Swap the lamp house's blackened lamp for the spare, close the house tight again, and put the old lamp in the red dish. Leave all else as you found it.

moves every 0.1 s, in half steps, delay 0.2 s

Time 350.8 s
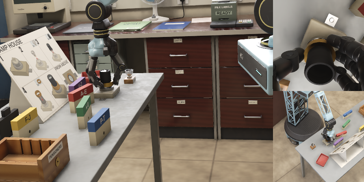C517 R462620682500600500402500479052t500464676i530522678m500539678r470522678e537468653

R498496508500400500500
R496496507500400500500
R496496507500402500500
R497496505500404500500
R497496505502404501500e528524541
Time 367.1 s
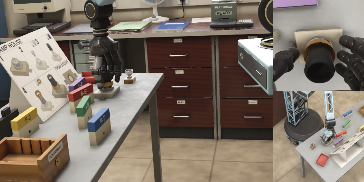C517 R461619682500600500545501589069t500453676i530545678m500545678r470545678e521466628

R499500502500604500500
R501500503500602500500
R499500502501602498500
R500502500501600498500
R501500503500600500500
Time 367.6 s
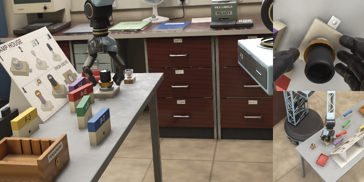C517 R461619682500600500599500514069t500453676i530545678m500545678r470545678e514469618

R501500503500596500500
R499500502500586500500
R500500500501564498500
R502500501501532498500
hold
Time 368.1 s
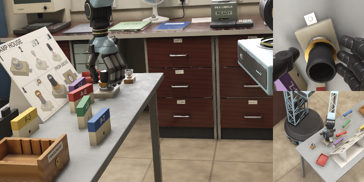C517 R460619682500600500575500434069t500453676i530545678m500545678r470545678e506475607

R500500500500500500500
hold
Rt500503500i500497500m500497500r500497500
Rt500507500i500493500m500493500r500493500
Rt500510500i500490500m500490500r500490500
Rt500512500i500489500m500489500r500489500
Rt500512500i500489500m500501500r500489500
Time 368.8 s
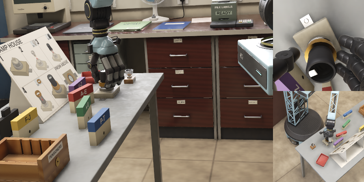C517 R460619683500600500570500428065t500455676i530542678m500543678r470542678e505476605

Rt500500499i500501500m500499499r500501500
R500500500500484500500t500504498i500501499m500494498r500501499
R501500498500456500500t500509497i500499499m500489498r500499499
R500498500500428500500t500514496i500495498m500488498r500494498
R500498500499410502500i500495499r500495499
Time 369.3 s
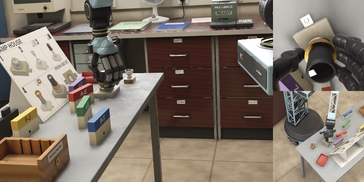C517 R460619682500600500573500431054t500463675i530534678m500541678r470534678e505476605

R501498498499402502500t500515496i500494499m500485498r500494499
R503498499500400500500i500495500e532476545
R503498499500400500500t500515497m500484498r500496500
R503498499499400502500t500516497
R502498501499400502500t500516496i500497499m500484497
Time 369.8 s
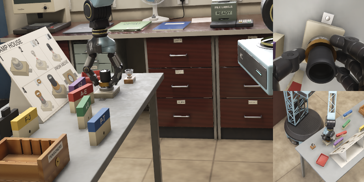C517 R460620682501600500600499504051t500465675i530527676m500540678r470527676e511471615

R502498501501398503500
R504498502499396502500
R504498502500394500500
R503498504500394500500
R503498504499396502500
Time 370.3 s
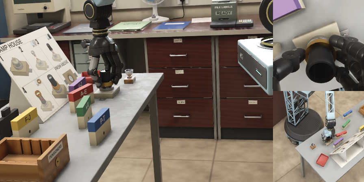C517 R461619681500600500556500583051t500465675i530527676m500540678r470526677e519467625

R502498505499396502500
R502498505499394502500e536496552
R502498505500394500500
R502498505500396500500
R499498506500396500500
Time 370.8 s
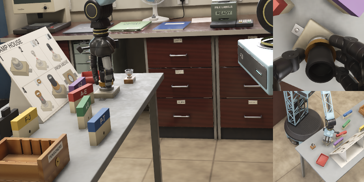C517 R461619681500600500462500593051t500465675i530526676m500540678r470526677e527465636

R499498506499394502500
R499498506499394502500e536508554
R499498506500396500500
R499498506500398500500
R497498505500398500500
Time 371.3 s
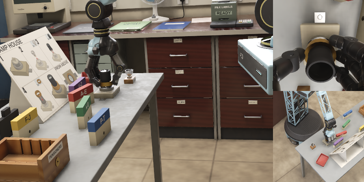C517 R462619682500600500402500521051t500465675i530526676m500540678r470526677e535466648

R497498505500400500500
R497498505500400500500
R497498505500400500500e533522548
R497496505500400500500
R498496504500402500500
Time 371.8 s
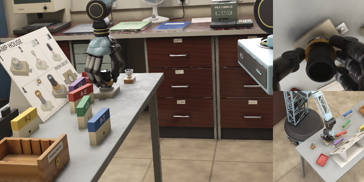C517 R462619682500600500425500434051t500465675i530527676m500540678r470526677e542469659

R496496503500402500500
R497494501500404500500
R497494501501404498500
R499494502501404498500i500496499m500482497r500496499e524526539
R498500499500404500500
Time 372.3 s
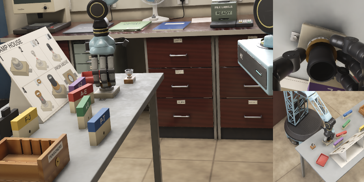C517 R461619683500600499507499400051t500466675i530528677m500541679r470527677e550476670

R500502500500406500500
R501502498500410500500
R501502498500418500500
R500500500500444500500e515522522
R502500501500476500500
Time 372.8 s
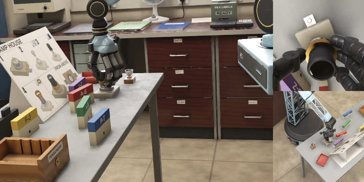C517 R460618682500600500581500441051t500466675i530527677m500541679r470526677e555482679

R502500501
hold
Rt500513497m500484497r500497499
R502502501t500506499i500498500m500493499r500499500
R502504501t500499500i500501500m500500501r500501500
Rm500501500
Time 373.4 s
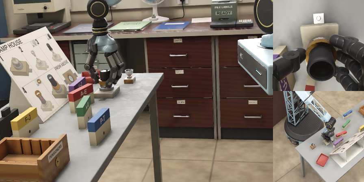C517 R460618682500600500593500463051t500466675i530527677m500541679r470526677e557485682

R502504501i500501500r500501500
R502502501500500500500t500499500i500501500m500501500r500501500
Rt500499500i500502500m500502500r500502500
R500490500t500494500i500507500m500505500r500507500
R500476500499502497500t500490500i500513501m500508499r500515500
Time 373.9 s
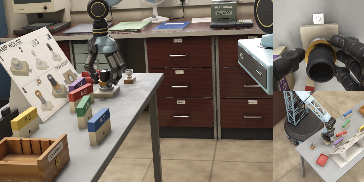C517 R460619682500600500593500464055t500464676i530528677m500543679r470529677e557486683

R500464500t500490500i500512501m500505499r500517500
R498464499499500497500t500494500m500502499r500510500
R498474499499500497500t500498500i500504500m500499499r500502500
Rm500498500r500498501
Rm500497500
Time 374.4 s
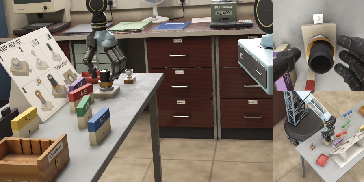C517 R460613683501600499593499463071t500454676i530541678m500549678r470545677e558483681

Rm500497500
Rm500499500
R501500498t500504500i500496500m500497500r500496500
R500500496t500508500i500493500m500494500r500493499
Rt500511500i500490500m500490500r500490499
R499500497t500512500i500489500m500489500r500489500
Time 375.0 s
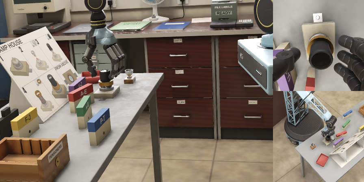C517 R460611682502600499593498463068t500455676i530543678m500546678r470543678e558482681

Rt500512500i500489500m500488500r500489500
Rt500511500i500489500m500488500r500489500
Rt500505500i500496500m500489500r500495500
Rt500499500i500496500m500501500r500496500
Rt500504499i500499500m500497499r500501500
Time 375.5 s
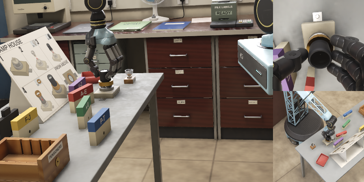C517 R460612682502600499593498463039t500470676i530527678m500532678r470527678e558482681

Rt500510497i500497499m500494498r500498499
R500498500t500515495i500495498m500491497r500496498
R500494500m500490498r500495499
R500490500m500488497r500496499
R500488500t500509498i500498500m500485497
R500490500
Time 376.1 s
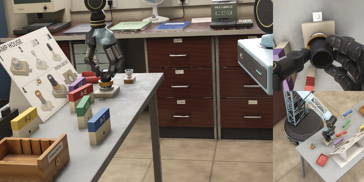C517 R460611682502600499593498463037t500475675i530521676m500535679r470522676e558482681

R500490500r500499500
R500480500t500510497i500499500m500484496
R501468498
R502454496500502500500
R504444497498504499500
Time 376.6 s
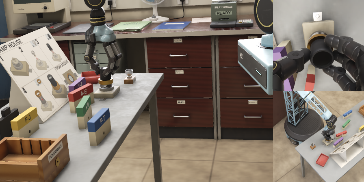C517 R460608682502600499593498463037t500475675i530519676m500535679r470519676e559480680

R518448492499512497500
R538462485500524500500e534458480
R558486473500540500500e540452477
R573510467500554500500e537450470
R576540466500562500500
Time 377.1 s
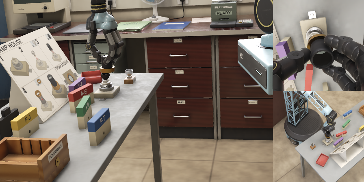C517 R464596680502600499589498454037t500475675i530518676m500535679r470519676e565472675

R570560468498564499500
R555574475498556499500
R536580484498546499500
R520572488500530500500
R512560495500514500500
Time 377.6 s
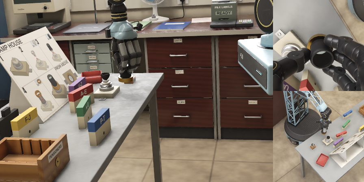C517 R482607672501600498554498416037t500475675i530518676m500535679r470519676e569463669

R505542498500504500500
R503530499
R498516499500500500500
R500508500
R502504501
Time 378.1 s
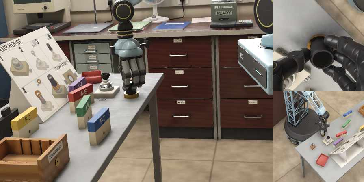C517 R485622671501600497541497409037t500475675i530518676m500535679r470519676e563467670

hold
hold
R500500500
Rt500509498i500499500m500485497r500499500
Rt500504499m500493499
Rt500500499i500501500m500500501r500501500
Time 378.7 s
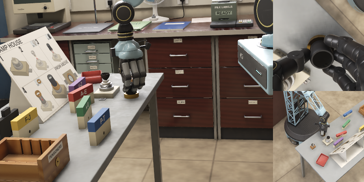C517 R485623671501600497541497409037t500475675i530518676m500535679r470519676e562468671

Rt500499500m500501500
Ri500502500r500502500
Rt500499500i500502500m500501499r500502500
Rt500498500i500503500m500502500r500503500
Rt500493500i500508501m500505500r500508501
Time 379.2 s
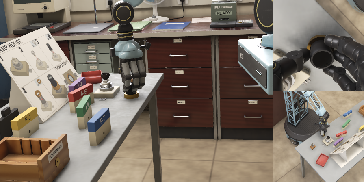C517 R485623671501600497541497409040t500473675i530519676m500537679r470520676e562468671

Rt500489500i500514501m500507499r500513501
R500494500t500488500i500516501m500509499r500515501
R500486500t500487500i500516501m500510499r500515501
R497470501t500488500i500514501m500511500r500514501
R494454503500498500500t500487500i500513501m500511500r500513501e520482493
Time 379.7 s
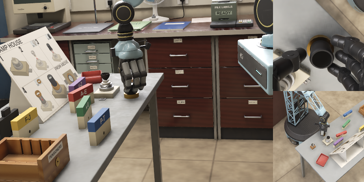C517 R485623671501600497541497409056t500464676i530532677m500544678r470532677e562468671

R479440509502494501500t500488500i500512500m500510500r500512500e522484494
R463432518502488501500t500492500i500508500m500505500e515490497
R441436529500482500500
R424444538500476500500m500499500
R419466540502474501500m500498500
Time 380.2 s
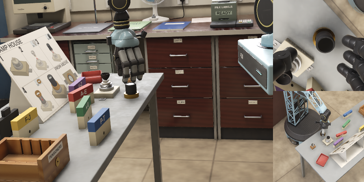C517 R481610673501600498545498411087t500447676i530551678m500558678r470551678e567464669

R427484537504476502500m500497500
R447498526502482501500m500497500
R466506516502488501500m500497500
R484506507502494501500m500497500
R495502502
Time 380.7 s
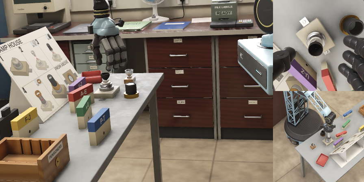C517 R463602682501600499562499422087t500446676i530552678m500556678r470552678e560471673

Rm500498500
hold
Rt500501500i500499500r500499500
R501510498t500504500i500496500m500496500r500496500
R499524497t500508500i500492500m500493500r500492500
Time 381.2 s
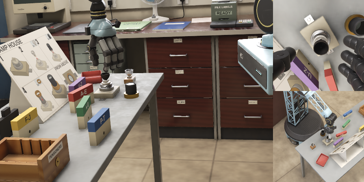C517 R460603683500600500564500423084t500446676i530552678m500553678r470552678e559473674

R499536497t500511500i500490500m500490500r500490500
R500538496t500512500i500489500m500489500r500489500
R502528496t500512500i500489500m500489500r500488500
R498516499t500512500i500488500m500489500r500488500
R500508500t500512500i500488500m500488500r500488500
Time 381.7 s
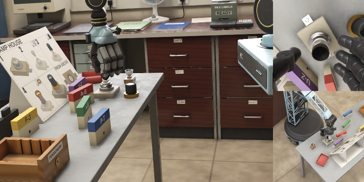C517 R461610682501600500564499423061t500457676i530541678m500542678r470541678e556476675

R500504500t500512500i500488500m500488500r500489500
Rt500512500i500488500m500488500r500489500
Rt500505500i500494500m500494500r500495500
Rt500499500i500495500m500499499r500495500
Rt500503499i500499499m500495498r500500499
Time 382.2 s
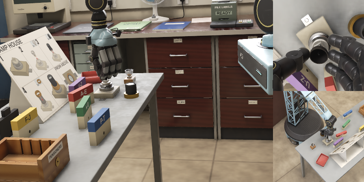C517 R460612682500600500564500423031t500473676i530523678m500527679r470524678e556477675

Rt500509497i500497499m500493498r500498499
Rt500514496i500496498m500492498r500497499
R500498500m500491498
R500494500t500510497i500497499m500489497r500497499
R502488501m500486496r500497499
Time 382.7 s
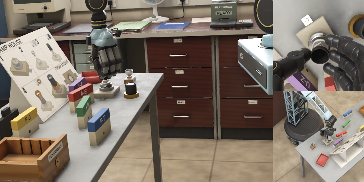C517 R460612682500600500564500423029t500476675i530518677m500529679r470520677e556477675

R504480502500498500500i500498500m500485496
R514476508500496500500
R528476515500492500500e533488507
R547486526498486499500e546494516
R564502537497482496500e552498522
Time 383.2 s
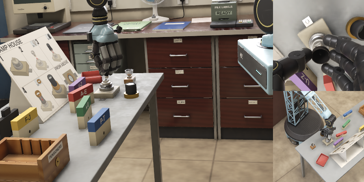C517 R462608683500600500566500425029t500477675i530516676m500529679r470517676e558475675

R573518542497478496500e554504527
R573530542497478496500e552512531
R565544536497480496500
R551554528497482496500
R532556517498488499500
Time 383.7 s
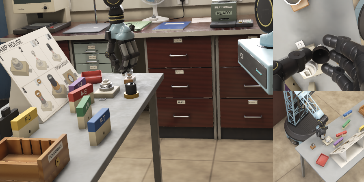C517 R479611693503600498578497438029t500477675i530515676m500529679r470517676e571475681

R519552511500494500500
R509538505
R502526501500498500500
R500514500
R500508500
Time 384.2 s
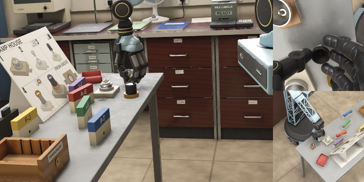C517 R486624697504600497583496444029t500477675i530515676m500529679r470517676e573481686

hold
hold
Rt500507498m500486496
Rt500503499m500494499
Rt500499500m500500501
Ri500501500m500501500r500501500
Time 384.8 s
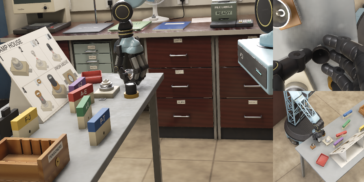C517 R486625697503600497583496444029t500477675i530515676m500529679r470517676e573483687

Rt500499500
Rt500499500i500502500m500501499r500502500
Rt500498500i500503500m500502499r500503500
Rt500493500i500508500m500505499r500508500
Rt500490500i500514501m500506499r500512501
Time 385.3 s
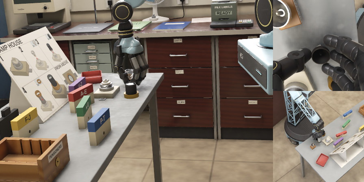C517 R486625697503600497583496444033t500475675i530517676m500532679r470518676e573483687

Rt500488500i500516501m500508499r500515501
R500492500t500488500i500516501m500509499r500515501
R500480500t500488501i500514501m500510500r500514502
R500462500500502500500t500487501i500513501m500510500r500513501
R501450507500506500500t500487500i500513500m500511500r500512500
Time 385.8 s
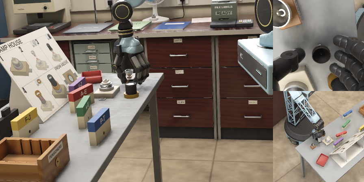C517 R486624697503600497583496444057t500462675i530536678m500542678r470536677e573482687

R499442527502516501500t500489500i500511500m500509500r500510500
R495444547502530501500m500505500r500507500
R493454571502548501500m500501500e506494497
R492470589504562502500m500499500e499504502
R495488584504564502500m500498500
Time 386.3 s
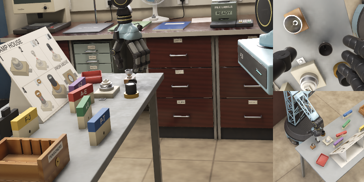C517 R485611704502600498573497432084t500447676i530552678m500554678r470552678e576476683

R494502565504556502500
R495512538504542502500m500499500
R498514517504526502500
R500508504502512501500
hold
